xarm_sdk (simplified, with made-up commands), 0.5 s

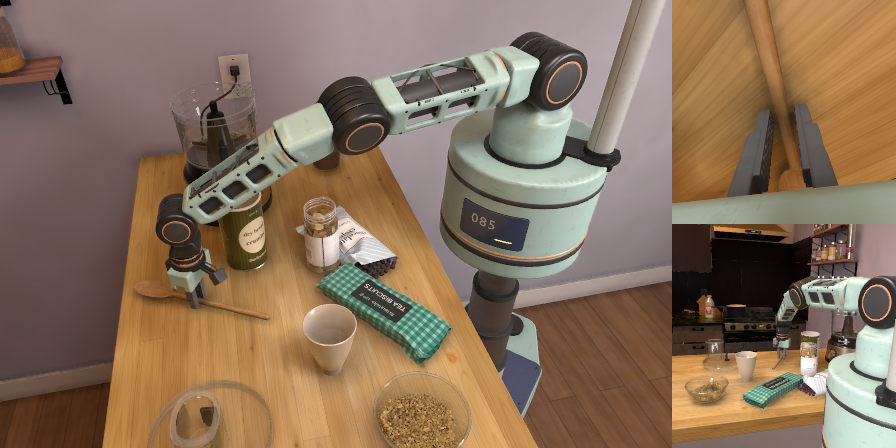R 618 -452 985, 0 0 -100, 96 29 0, 19. Camera 1099 248 1841, -64 -45 -63, -56 83 -2
arm.set_servo_cartesian([618.2, -452.3, 985.3, 179.8, 0.2, 106.8])
arm.set_gripper_position(199)

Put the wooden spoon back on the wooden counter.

arm.set_servo_cartesian([612.5, -448.0, 1063.4, 179.8, -0.2, 106.8])
arm.set_gripper_position(624)
